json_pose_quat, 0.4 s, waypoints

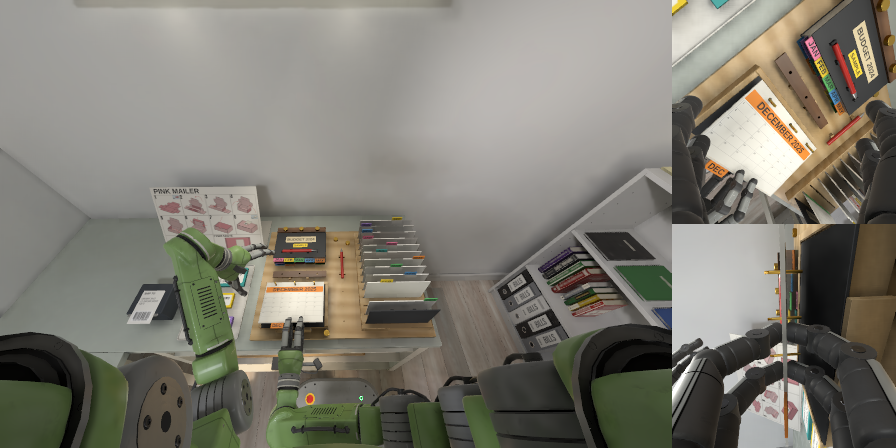R 327 129 95, 99 1 -10, -10 0 -99, 0, tips 18 -5 145, 18 7 145, -18 7 146, -18 -5 145. L 450 254 220, 30 -21 -93, 75 -54 37, 126, tips 18 74 147, 18 -74 147, -18 -74 147, -18 74 147. Base. Camera 108 0 859, 63 -1 -77, -1 -100 0
{"right": {"position": [0.327, 0.129, 0.095], "rotation": [0.475, -0.528, 0.522, -0.473], "gripper": 0.000, "thumb": [0.018, -0.005, 0.145], "index": [0.018, 0.007, 0.145], "middle": [-0.018, 0.007, 0.146], "ring": [-0.018, -0.005, 0.145]}, "left": {"position": [0.450, 0.254, 0.220], "rotation": [0.167, 0.874, 0.448, 0.087], "gripper": 0.126, "thumb": [0.018, 0.074, 0.147], "index": [0.018, -0.074, 0.147], "middle": [-0.018, -0.074, 0.147], "ring": [-0.018, 0.074, 0.147]}, "base": [0.000, 0.000, 0.000]}

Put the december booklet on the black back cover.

{"right": {"position": [0.329, 0.129, 0.089], "rotation": [0.448, -0.552, 0.546, -0.444], "thumb": [0.018, -0.007, 0.145], "index": [0.018, 0.009, 0.146], "middle": [-0.018, 0.009, 0.146], "ring": [-0.018, -0.007, 0.145]}}
